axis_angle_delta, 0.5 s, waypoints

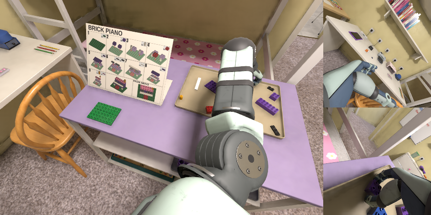R 159 -807 16, 1 0 -100, -74 -67 -1, 41, tips 13 12 104, 20 66 105, 5 66 105, -8 33 56. L 501 260 257, 78 -62 9, -61 -73 31, 81, tips 13 10 103, 18 -89 104, 3 -89 105, -11 -90 102. Base. Head -47 53. Camera 103 -55 589, 40 -44 -80, -74 -68 0

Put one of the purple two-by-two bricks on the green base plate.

right position: -0.1 0.0 0.8; rotation: 0.91 -0.41 -0.06 0.2; gripper: 4.2; thumb: 0.0 -0.1 0.0; index: 0.0 0.1 0.0; middle: 0.0 0.1 0.0; ring: -0.1 0.0 0.0
left position: 0.0 -0.1 0.0
base: 0.0 0.0 0.0
head: 0.2 0.0
